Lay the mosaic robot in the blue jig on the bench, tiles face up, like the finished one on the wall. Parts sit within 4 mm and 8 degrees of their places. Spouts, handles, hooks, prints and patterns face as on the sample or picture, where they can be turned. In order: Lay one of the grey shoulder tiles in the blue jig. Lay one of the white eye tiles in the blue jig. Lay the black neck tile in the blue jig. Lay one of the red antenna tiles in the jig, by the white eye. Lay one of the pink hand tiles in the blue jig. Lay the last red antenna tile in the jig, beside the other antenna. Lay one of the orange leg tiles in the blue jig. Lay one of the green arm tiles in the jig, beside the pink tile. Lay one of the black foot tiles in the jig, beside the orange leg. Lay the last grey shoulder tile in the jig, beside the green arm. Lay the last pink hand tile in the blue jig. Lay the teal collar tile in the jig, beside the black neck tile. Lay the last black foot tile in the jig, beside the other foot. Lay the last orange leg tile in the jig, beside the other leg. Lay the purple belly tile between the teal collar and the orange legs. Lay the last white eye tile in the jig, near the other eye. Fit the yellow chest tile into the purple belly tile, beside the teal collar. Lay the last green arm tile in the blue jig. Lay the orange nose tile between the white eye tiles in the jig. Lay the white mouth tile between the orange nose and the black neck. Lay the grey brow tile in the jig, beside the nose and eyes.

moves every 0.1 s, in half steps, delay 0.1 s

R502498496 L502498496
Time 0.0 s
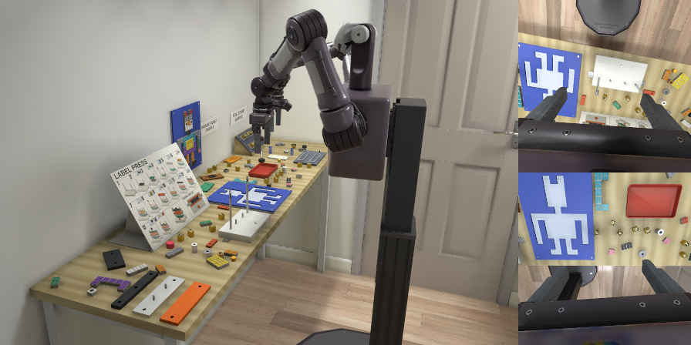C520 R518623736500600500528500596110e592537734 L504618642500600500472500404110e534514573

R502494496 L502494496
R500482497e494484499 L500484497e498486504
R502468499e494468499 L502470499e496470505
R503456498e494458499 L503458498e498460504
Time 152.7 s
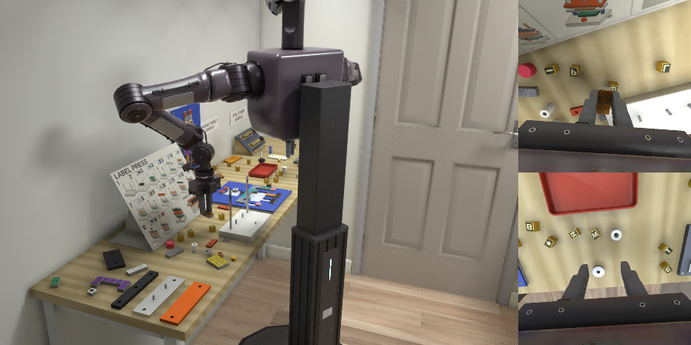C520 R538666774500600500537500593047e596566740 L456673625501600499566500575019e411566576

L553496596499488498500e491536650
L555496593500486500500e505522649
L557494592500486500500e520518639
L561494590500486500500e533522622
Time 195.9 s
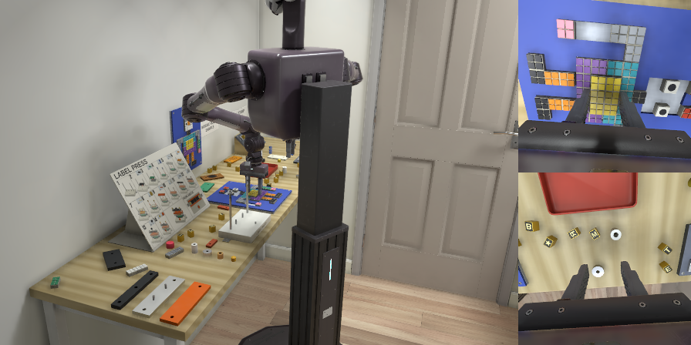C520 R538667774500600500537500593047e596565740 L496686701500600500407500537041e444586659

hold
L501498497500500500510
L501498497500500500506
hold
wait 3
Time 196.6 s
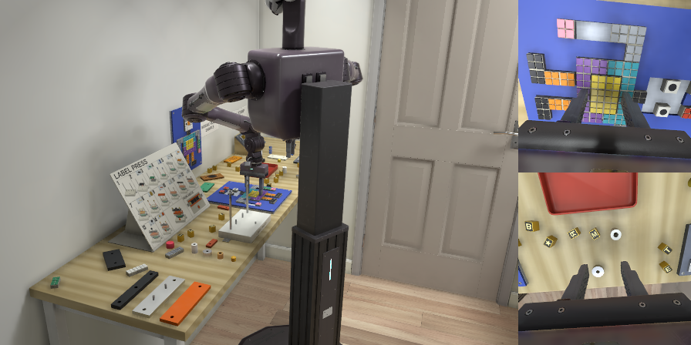C520 R538667774500600500537500593047e596565740 L496686701500600500407500537047e444586659

L498486497
L498464497e491480505
L489454478500494500500e473476493
L472456445500482500500e447484469
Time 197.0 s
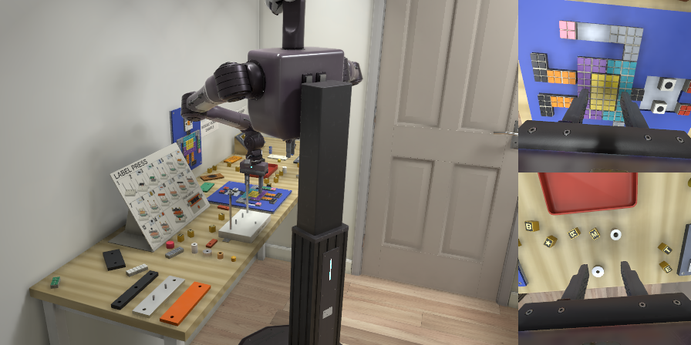C520 R538667774500600500537500593047e596565740 L496682701500600500407500537047e442584659

L456462422500474500503e431484450
L447464411500472500500e427466448
L445468407500472500500e431464443
L445474407500470500500e436478429
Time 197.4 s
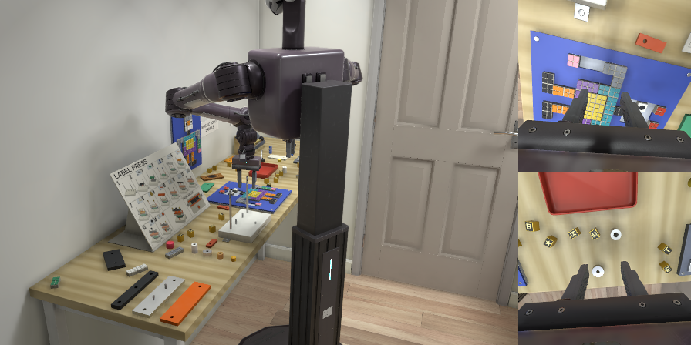C520 R538666774500600500537500593047e596565740 L487673686500600500402500521047e428578650

L445482407500470500500e440486415
L443486408499470498500e445486405
L440488408497468499500e450484397
L437490407498468501500e459482389
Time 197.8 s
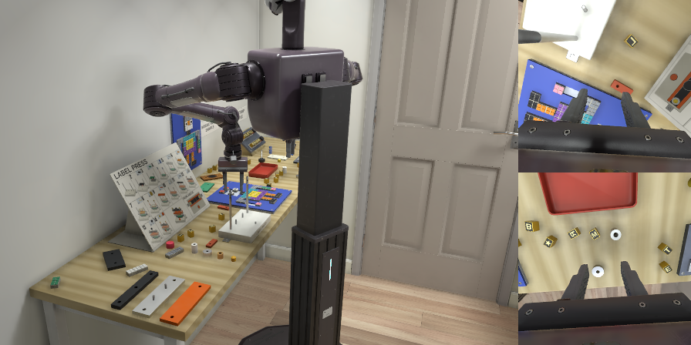C520 R538667774500600500537500593047e596565740 L475669666501600501400501498050e414574631

L438490409500470500500e469476379
L437488410500470500500e480476361
L435488411500470500500
L435490411500470500500
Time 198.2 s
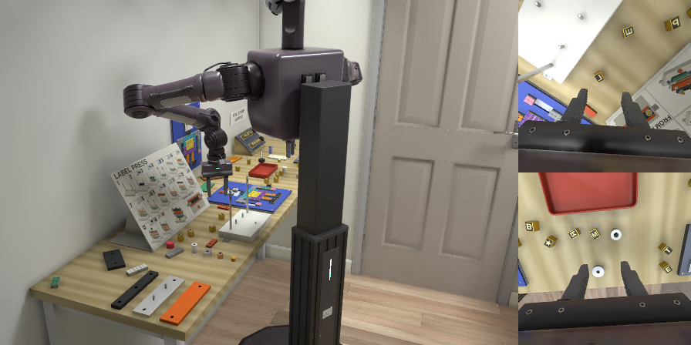C520 R538667774500600500537500593047e596566740 L461666647501600500404501474050e407569602

L433490412500468500500
L433488412498468501500
L432488413498468501500
L431490415500468500500
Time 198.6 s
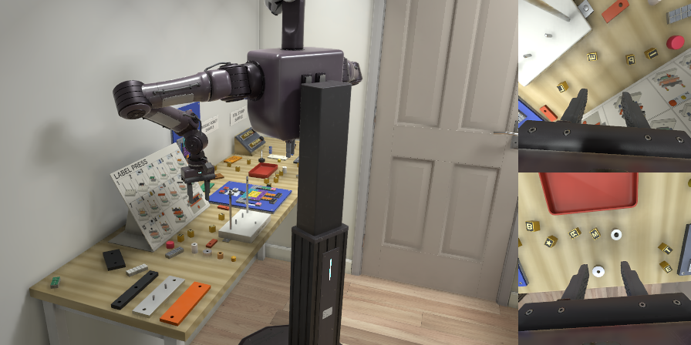C520 R538666774500600500537500593047e596566740 L446664627501600500413501451050e414561568

L429490417500468500500
L429488417501468502500
L429488417498470501500e573480435
L427488418498470501500
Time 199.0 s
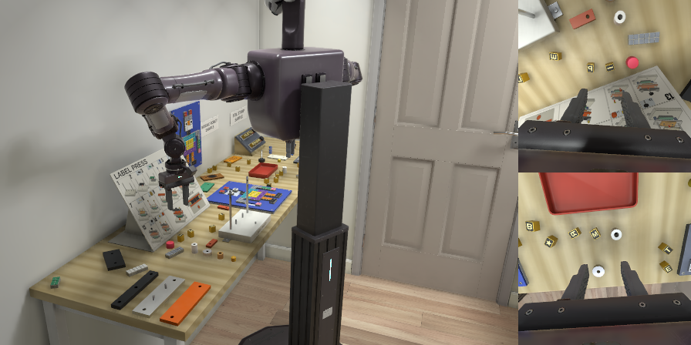C520 R538666774500600500537500593047e596566740 L428661607500600501429501430050e435551542

L427488420500468500500
L427488420500468500500
L425490421500470500500
L423492422498470501500e517500490
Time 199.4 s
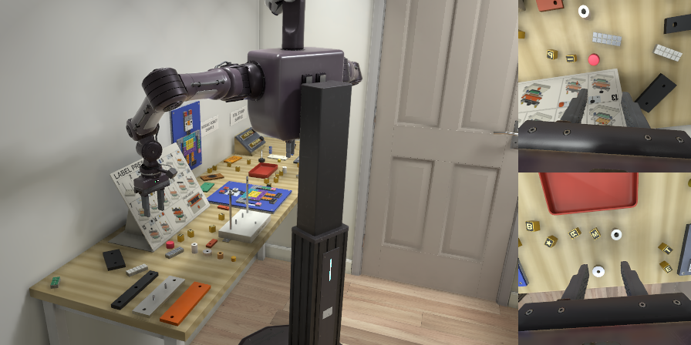C520 R538666774500600500537500593047e596566740 L414659591500600501445501416050e444548537

L424500424498468501500e503508498
L425512426500468500500e490506503
L426522427500470500500e477510512
L423532430499472503500
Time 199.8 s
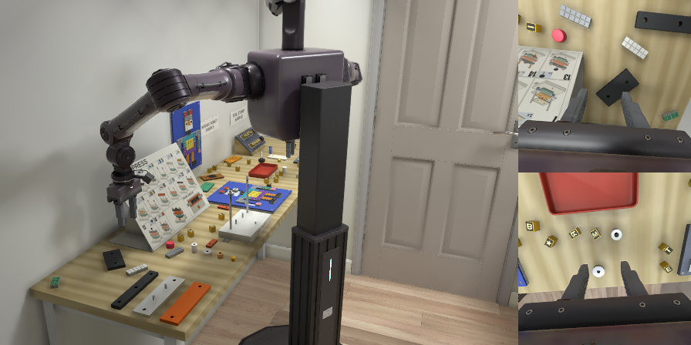C520 R538666774500600500537500593047e596566740 L397659574501600501467501406050e445549536

L424536431498472501500
L425536433498470501500
L425538433499470503500
L425538433501470502500
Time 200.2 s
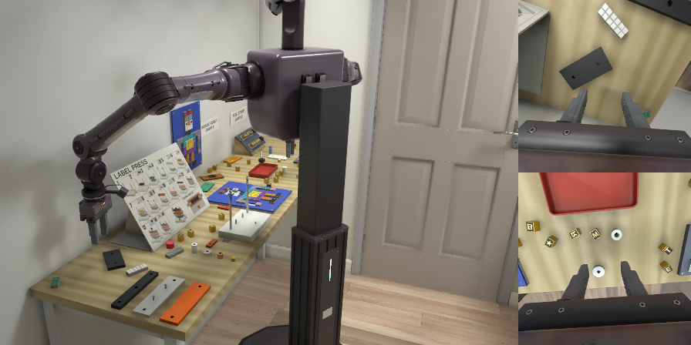C520 R538666774500600500537500593047e596566740 L379667559501600500489500401050e436552542

L425536433500472500500
L423534434498472501500
L428530443498474504500
L444528457499480503500
